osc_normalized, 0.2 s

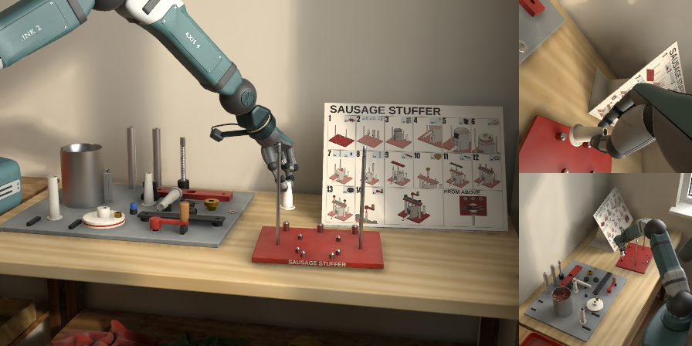R 602 -438 971, -9 -33 -94, 97 -24 0, 4, tips 15 32 124, 16 58 125, 7 45 63. Base. Camera -888 -818 1391, 93 28 -25, 29 -96 1

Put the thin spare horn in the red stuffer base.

[-0.003, 0.004, -0.083, 0.000, 0.000, 0.000, 1.00, 0.000, 0.000, 0.000, 0.000, 0.000, 0.000, 0.000, 0.000, 0.000, 0.000, 0.000, 0.000]
